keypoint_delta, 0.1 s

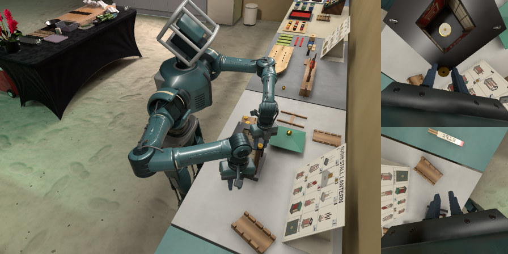R 130 766 541, 0 100 1, -99 0 -11, 21. L 292 851 823, 0 100 -1, 99 0 17, 35. Base. Camera 1086, -2 66 75, 100 4 0

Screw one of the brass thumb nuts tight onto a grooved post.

R500500500 L500500500489500525510500476 B500500500
